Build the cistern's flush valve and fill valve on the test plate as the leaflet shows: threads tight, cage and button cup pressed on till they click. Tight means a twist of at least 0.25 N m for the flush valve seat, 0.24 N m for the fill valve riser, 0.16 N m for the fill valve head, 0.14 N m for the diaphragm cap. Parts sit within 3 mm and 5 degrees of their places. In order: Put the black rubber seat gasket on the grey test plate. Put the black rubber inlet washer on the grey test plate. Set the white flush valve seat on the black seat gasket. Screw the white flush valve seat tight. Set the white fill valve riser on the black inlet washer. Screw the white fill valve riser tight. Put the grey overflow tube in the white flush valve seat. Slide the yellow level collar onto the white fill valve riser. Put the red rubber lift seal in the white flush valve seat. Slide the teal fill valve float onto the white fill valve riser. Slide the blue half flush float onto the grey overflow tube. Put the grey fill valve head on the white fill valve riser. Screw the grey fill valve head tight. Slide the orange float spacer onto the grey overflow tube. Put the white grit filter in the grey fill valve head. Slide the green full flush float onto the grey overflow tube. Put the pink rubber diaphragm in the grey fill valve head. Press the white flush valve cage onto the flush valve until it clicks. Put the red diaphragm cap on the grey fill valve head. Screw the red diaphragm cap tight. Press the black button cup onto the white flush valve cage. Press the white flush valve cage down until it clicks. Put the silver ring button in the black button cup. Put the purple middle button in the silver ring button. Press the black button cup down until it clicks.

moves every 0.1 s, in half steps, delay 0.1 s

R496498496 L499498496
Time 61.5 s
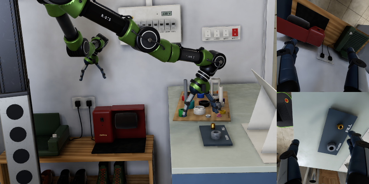C515 R558628635500600500597500526126t500425646i512574647m488574647e500542609 L421623821500600500403500474126t500575645i512426647m488426647e414565742

R496498507504500499500 L508500494500498497500
R494498523506498497500 L524504493499496490500
R490498550514496494500 L551508488500492480500
R486500576520492491500 L578512484498488470500
R476500601528490489500 L602514480496484462500
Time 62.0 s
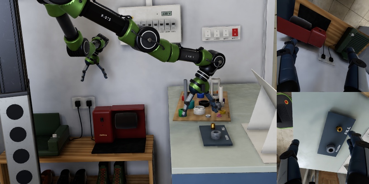C515 R558629642502600505596496528126t500425646i512574647m488574647e499543611 L427625820508600500405508471126t500575645i512426647m488426647e415564742

R465498618532486487500 L619510477493480456500
R451496623537484486500 L629504473491478455500
R437494623540480486500 L633496471490476453500
R421494613541478484500 L634486470489474455500
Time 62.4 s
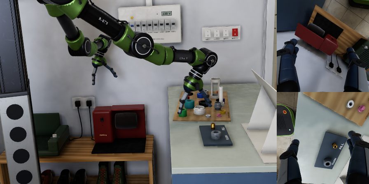C515 R552629661508597523593484534126t500425646i512574647m488574647e489553613 L447627817531595498413527460126t500575645i512426647m488426647e417564743

R407492605541476484500 L634476470486472455500
R391494590540476483500 L634468470483470458500
R379494574538474481500 L633462471480468460500
R366500553537474480500 L633456471479468462500
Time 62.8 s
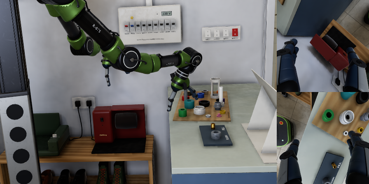C515 R539628676512590542587470540126t500425646i512574647m488574647e474566611 L466623813549587497426540446126t500575645i512426647m488426647e421562743

R360504530532474479500 L630448471476468465500
R356514503528474477500 L629440473474466466500
R358522478521476476500 L626436473472464469500
R367534452515480473500 L623432473469464475500
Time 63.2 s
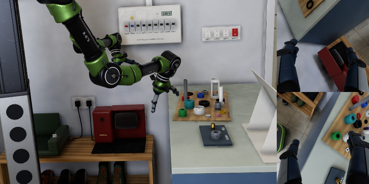C515 R518629682515580558576453545126t500425646i512574647m488574647e453579601 L487616809565576498445544429126t500575645i512426647m488426647e425560744

R380542431510482473500 L620426475466464478500
R395552413503484472500 L619422477465464482500
R411558400497486472500 L616420477465464485500
R423562390490488470500 L613418477465464490500
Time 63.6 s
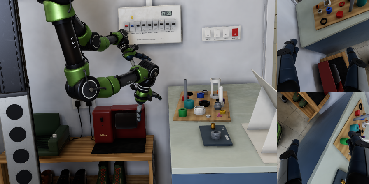C515 R498637669521574563562440550126t500425646i512574647m488574647e433585585 L509603805574567499468534411126t500575645i512426647m488426647e431556746

R434564384486490472500 L609416476463464494500
R443566381482490473500 L606414476462464499500
R449566379479490473500 L602414474462464502500
R453566377476488473500 L599414474462464504500
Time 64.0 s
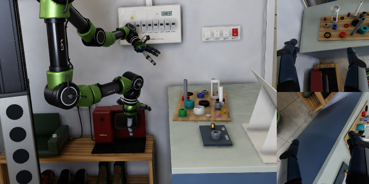C515 R490646654528576559551436557126t500425646i512574647m488574647e418584571 L524592803575566500485518403126t500575645i512426647m488426647e439550747

R454564376474486475500 L596414474463464509500
R454562373473486476500 L593412474465464513500
R454560373472484477500 L589412473465464516500
R454558376470482479500 L586410470466464517500
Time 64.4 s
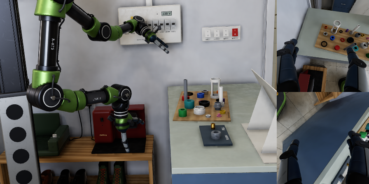C515 R482657632535579550536440571126t500425646i512574647m488574647e406581561 L541577799570571501506495400126t500575645i512426647m488426647e447543748

R454554384470482482500 L583406470468462519500
R460544401474484486500 L580404470470462519500
R466534421480486489500 L579402469472460520500
R477522446486490492500 L575400467473458518500
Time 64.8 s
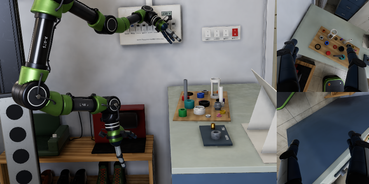C515 R476664617537582542525447581126t500425646i512574647m488574647e398577555 L553565795563577502525482405126t500575645i512426647m488426647e456533747

R486512469 L573396466476458518500
L571394466477458517500
L566392467479458516500
L556404471483462511500
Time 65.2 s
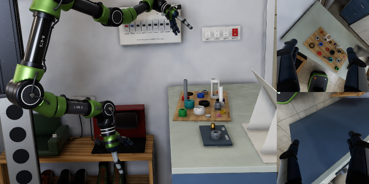C515 R474667612538583540521450584126t500425646i512574647m488574647e397576553 L566548790553585505551473418126t500575645i512426647m488426647e464523745

L544420476486468509500
L527444482490478504500
L514466489
hold
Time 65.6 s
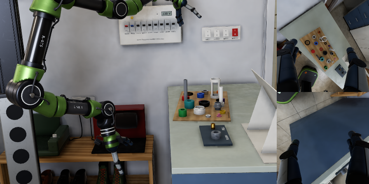C515 R474667612538583540521450584126t500425646i512574647m488574647e397576553 L571538787549587506562470428126t500575645i512426647m488426647e468517743

hold
hold
R499500499
hold
L496496496
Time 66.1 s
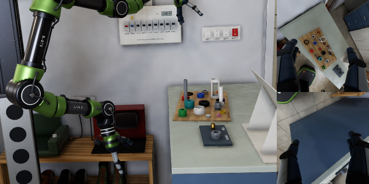C515 R474667612538583540521450584126t500425646i512574647m488574647e397576553 L572537787549587506563470429126t500575645i512426647m488426647e469516743

R497500497 L494496494
L494496494
hold
hold
hold
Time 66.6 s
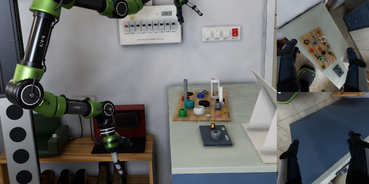C515 R474667612538583540521450584126t500425646i512574647m488574647e397576553 L571537787549587506563470429126t500575645i512426647m488426647e468517743

B500501498
B501503491
B502507481
B503512470
B504516460
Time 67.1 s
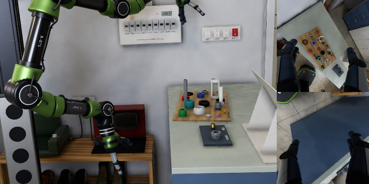C515 R473667610540583538524450583126t500425646i512574647m488574647e393576556 L577537781549587504560470426126t500575645i512426647m488426647e474517742

B506519451
B507523443
B507526436
B508527430
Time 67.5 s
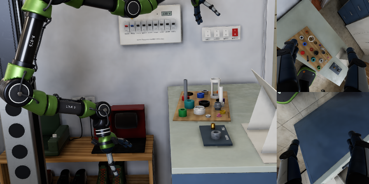C515 R470667608545583531537450579126t500425646i512574647m488574647e381576567 L600537761549587497548470418126t500575645i512426647m488426647e493517737

B509528425
B510530422
B510531420
B510531420
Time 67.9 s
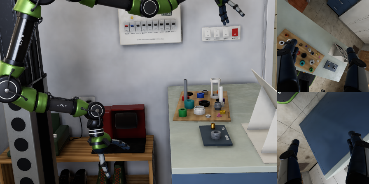C515 R465667604551583520554450568126t500425646i512574647m488574647e369576585 L625537724547587486528470409126t500575645i512426647m488426647e517517724

B509530422
B509529425
B509527429
B508525434
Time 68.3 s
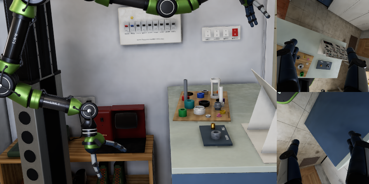C515 R459667602555583508568450554126t500425646i512574647m488574647e361576605 L643537681542587475507470405126t500575645i512426647m488426647e537517707

R497500497 B506523441
B505520450
B505516459
B504512469
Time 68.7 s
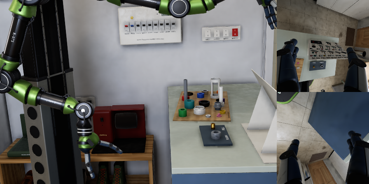C515 R454667601555583498577450541126t500425646i512574647m488574647e358576619 L649537646537587468489470405126t500575645i512426647m488426647e548517693

B502508479
B501504490
hold
hold
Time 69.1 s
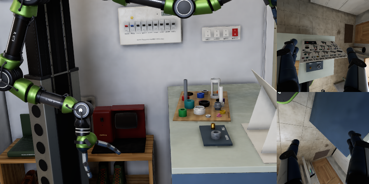C515 R453667600555583496578450538126t500425646i512574647m488574647e358576623 L650537638536587467486470406126t500575645i512426647m488426647e550517689

hold
hold
hold
L500504514500498500500
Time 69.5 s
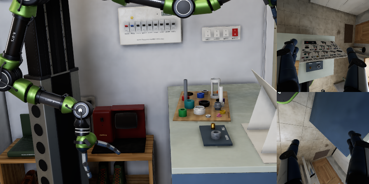C515 R452667600555583496578450538126t500425646i512574647m488574647e358576623 L649537638536587467486470406126t500575645i512426647m488426647e550517689

L502512533501496501500
L504524561504494501500
L507534586506492503500
L506544607507488504500
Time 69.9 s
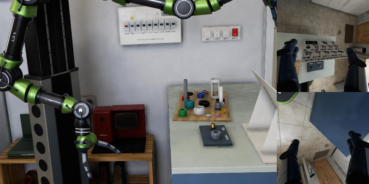C515 R453667600555583496578450538126t500425646i512574647m488574647e358576623 L651539643536588468488471405126t500575645i512426647m488426647e550519693

L506552622506486506500
L503554627506486506500
L501556633507486507500
L495554633507486507500
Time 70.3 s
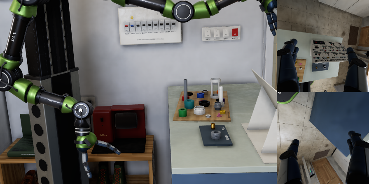C515 R453667600555583496578450538126t500425646i512574647m488574647e358576623 L652548662536590474495473404126t500575645i512426647m488426647e549525701

L491554632507486507500
L485554632507486507500
L482554632507486507500
L478554633507486507500
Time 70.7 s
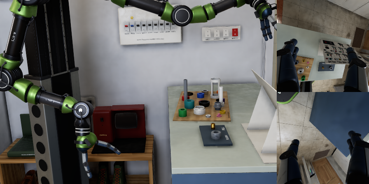C515 R453667600555583496578450538126t500425646i512574647m488574647e358576623 L651557683534592480504477403126t500575645i512426647m488426647e547530710

L474554632507486507500
L468554632507484507500
L464554630506484508500
L458554627506484508500
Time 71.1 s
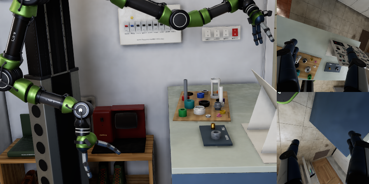C515 R453667600555583496578450538126t500425646i512574647m488574647e358576623 L648566704532594485512481403126t500575645i512426647m488426647e543535719

L454552626506486508500
L451552623506486508500
L445552623506486508500
L441552622504484510500
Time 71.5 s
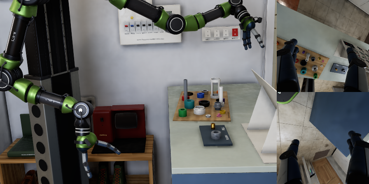C515 R453667600555583496578450538126t500425646i512574647m488574647e358576623 L641574724528595490521484404126t500575645i512426647m488426647e538541727

L437552620504484510500
L434550618504484510500
L428550615504484510500
L424550613504484510500
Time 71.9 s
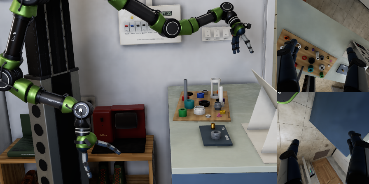C515 R453667600555583496578450538126t500425646i512574647m488574647e358576623 L630584746523597495531488406126t500575645i512426647m488426647e532546734

L420550609503484511500
L416550608503484511500
L411550604503484511500
L407550602503484511500
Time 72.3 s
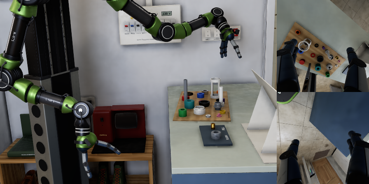C515 R453667600555583496578450538126t500425646i512574647m488574647e358576623 L618592763518598498540491409126t500575645i512426647m488426647e525551740

L403550598503484511500
L399548594501484510500
L394548590500484511500
L390548585500484511500
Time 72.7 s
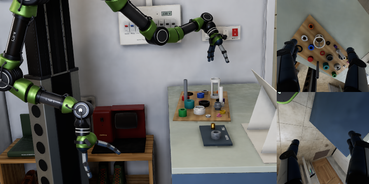C515 R453667601555583496578450538126t500425646i512574647m488574647e358576623 L605599776513599500547494412126t500575645i512426647m488426647e517557745

L390546582500484511500
L386546578500482511500
L383546573499482513500
L386544564499484513500
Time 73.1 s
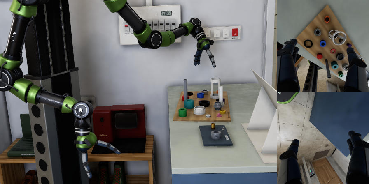C515 R453667601555583496578450538126t500425646i512574647m488574647e358576623 L587607790507600501555497417126t500575645i512426647m488426647e508561748

L391540556499486513500
L410532543500488508500
L429524529499490507500
L456512516
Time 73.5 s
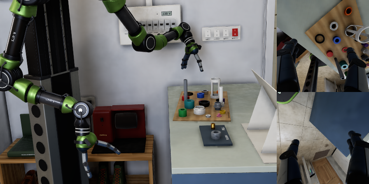C515 R452667601555583496578450538126t500425646i512574647m488574647e358576623 L571613798501600500561499421126t500575645i512426647m488426647e500565749

L476506507
hold
hold
L497498500
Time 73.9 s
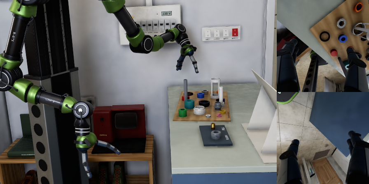C515 R453667601555583496578450538126t500425646i512574647m488574647e358576623 L567615800500600500563500422126t500575645i512426647m488426647e499566749

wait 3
L499498499
L501498499
hold
hold
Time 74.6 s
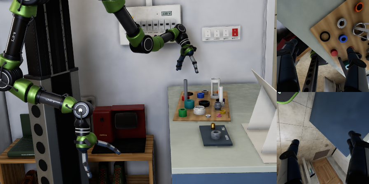C515 R452667601555583496578450538126t500425646i512574647m488574647e358576623 L568615800500600500563500422126t500575645i512426647m488426647e499565749

hold
hold
L497512497t500492500i500509500m500509500
L497528494t500488500i500512500m500512500
L497556489500504500500t500488500i500511500m500511500
